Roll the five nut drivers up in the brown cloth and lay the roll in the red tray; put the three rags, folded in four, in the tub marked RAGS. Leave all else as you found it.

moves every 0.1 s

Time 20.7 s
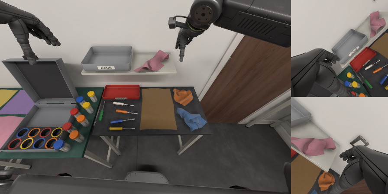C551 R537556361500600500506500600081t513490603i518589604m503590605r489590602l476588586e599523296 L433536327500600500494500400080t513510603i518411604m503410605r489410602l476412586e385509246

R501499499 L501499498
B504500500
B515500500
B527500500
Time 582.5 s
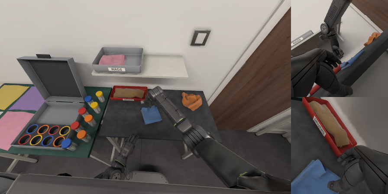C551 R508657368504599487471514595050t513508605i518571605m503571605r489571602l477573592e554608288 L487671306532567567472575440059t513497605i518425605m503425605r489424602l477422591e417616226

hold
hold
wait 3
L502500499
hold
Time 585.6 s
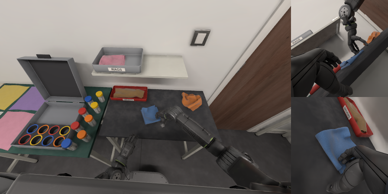C551 R529671341508599489445514582059t513503605i518575605m503575605r489576602l477574592e585614270 L487671306532567567472574439059t513497605i518425605m503425605r489424602l477422591e417617226

R497500491500503500500
R497500487500505500500
R496500486500505500500m500501501
R497501486500505500500
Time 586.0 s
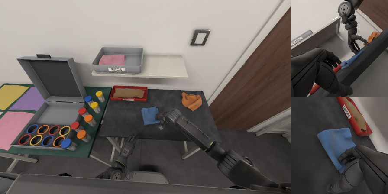C551 R527671337507599489450513585060t513503605i518575605m503576605r489576602l477574592e585615267 L487671306532567567472574439059t513497605i518425605m503425605r489424602l477422591e417617226

R496500487500505500500
R497501487500505500500
R496501487499505500500
R497501486499505500500m501499500
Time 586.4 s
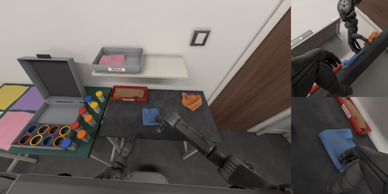C551 R526671334506599489454513588060t513503605i518575605m503577605r489576602l477574592e585617263 L487671306532567567472574439059t513497605i518425605m503425605r489424602l477422591e417617226

R496501486499505500500
R496501486500505500500
R496501487500504500500
R496500487499504500500
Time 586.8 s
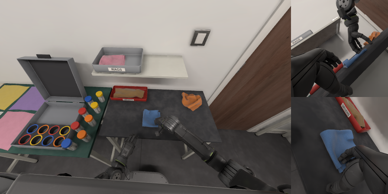C551 R525671329505599488460513591060t513503605i518575605m504576605r489576602l477574592e584618259 L487671306532567567472574439059t513497605i518425605m503425605r489424602l477422591e417617226

R496501487499504500500
R496501487499505500500m500499501
R496501486500505500500
R497501486499505500500
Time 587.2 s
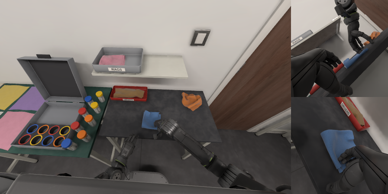C551 R523671324504599488466513593060t513503605i518575605m504576606r489576602l477574592e583620256 L487671306532567567472574439059t513497605i518425605m503425605r489424602l477422591e417617226

R497501487499504500500
R497501487499504499500m500499500
R497501488499504499500
R497501491
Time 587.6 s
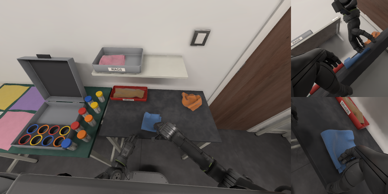C551 R522671321504599487470513594060t513503605i518575605m503575605r489576602l477574592e582621252 L487671306532567567472574439059t513497605i518425605m503425605r489424602l477422591e417617226

hold
hold
R500501499500500500500
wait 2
R504503495506499502500
